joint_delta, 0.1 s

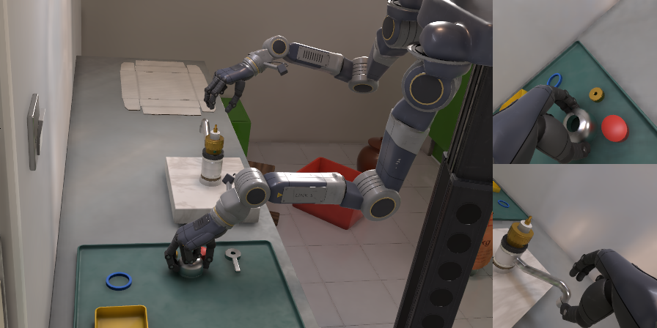R joints 70 46 -78 94 71 -49 -30, 548 -209 201, 27 21 -94, 74 57 34, 46, tips 15 17 124, 24 77 125, 7 77 125, -10 40 66, -21 39 60. L joints -20 14 42 82 -7 -56 -4, 523 306 25, 0 0 -100, -95 -31 0, 51, tips 15 -13 125, 24 -80 125, 6 -79 126, -10 -43 56, -22 -42 51. Torso joints 694. Base. Camera 375 1434 884, 4 -89 -46, -99 -11 11

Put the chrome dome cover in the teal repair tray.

R499500500500500500500501t500499500i500500500m500500500r500500501l500500501 L500500500498500502500503t500502500i500498500m500498500r500501501l500500500 B500500500
